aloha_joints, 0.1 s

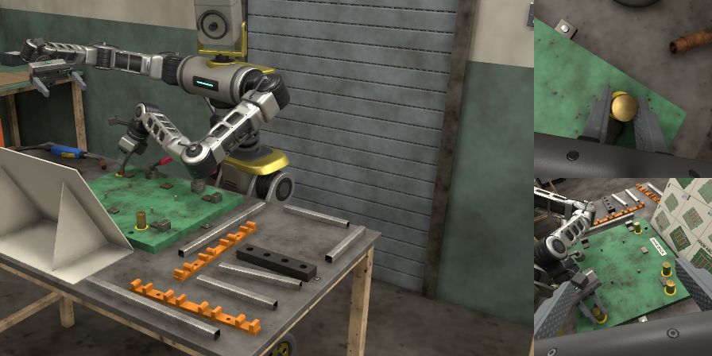R joints 100 73 -88 86 -25 83 -74, 437 -270 303, 2 91 -42, 100 -2 0, 110. L joints 58 -3 -81 104 -139 83 39, 321 -180 52, 25 -43 -87, -86 -51 0, 24. Torso joints 363. Base. Camera 1321 1393 726, -68 -63 -36, -69 73 2
[1.008, -0.054, -1.420, 1.821, -2.430, 1.455, 0.686, 0.22, 1.740, 1.279, -1.538, 1.497, -0.445, 1.440, -1.284, 1.00, 0.363, 0.000, 0.000, 0.000]

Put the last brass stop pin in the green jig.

[1.002, -0.050, -1.427, 1.824, -2.438, 1.450, 0.689, 0.00, 1.740, 1.280, -1.538, 1.499, -0.445, 1.440, -1.284, 1.00, 0.363, 0.000, 0.000, 0.000]
